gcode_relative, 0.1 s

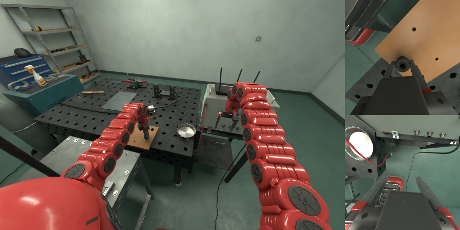R 718 -158 215, 0 0 -100, 0 -100 0, 80. L 649 351 55, 0 0 -100, 61 79 0, 39. Camera 168 23 741, 73 19 -65, 25 -97 0

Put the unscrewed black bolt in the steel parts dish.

T2 G91 G1 X0.3 Y0.6 Z0.9 A0.0 B0.0 C2.5 S30.3
